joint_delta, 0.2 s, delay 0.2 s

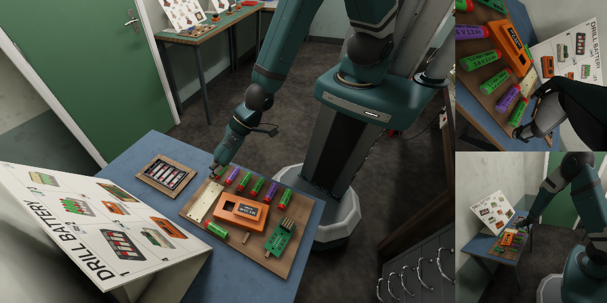R joints 14 31 124 -18 -37, 570 -131 41, 11 -40 -91, 96 26 0, 48, tips 15 4 125, 15 90 126, 6 43 74. Torso joints 636. Base. Camera 793 204 522, -42 -55 -72, -73 67 -8

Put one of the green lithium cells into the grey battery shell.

R500518499481500499t500500500i500500500m500500500
